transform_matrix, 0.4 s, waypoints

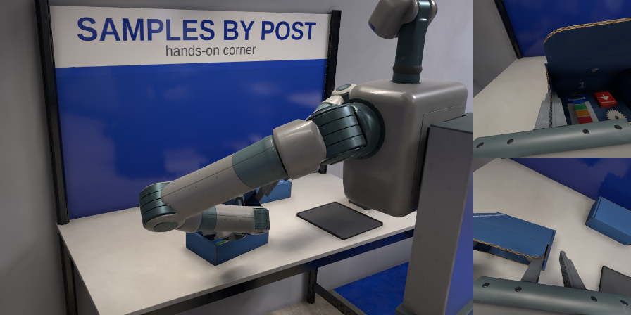R 565 -64 979, 52 3 -85, 15 -99 6, 37. L 587 173 902, 88 1 -47, 1 -100 1, 2. Base. Camera -474 1025 1589, 70 -65 -30, -67 -74 3
right matrix: 0.841 0.150 0.520 0.565 0.159 -0.987 0.027 -0.064 0.517 0.060 -0.854 0.979; gripper: 0.037
left matrix: 0.471 0.015 0.882 0.587 0.017 -1.000 0.007 0.173 0.882 0.012 -0.471 0.902; gripper: 0.002
base: 0.000 0.000 0.000

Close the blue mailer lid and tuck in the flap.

right matrix: 0.861 0.407 0.307 0.573 0.421 -0.907 0.020 -0.089 0.286 0.112 -0.952 1.004; gripper: 0.048
left matrix: 0.464 0.016 0.885 0.587 0.018 -1.000 0.009 0.173 0.885 0.012 -0.465 0.902; gripper: 0.004
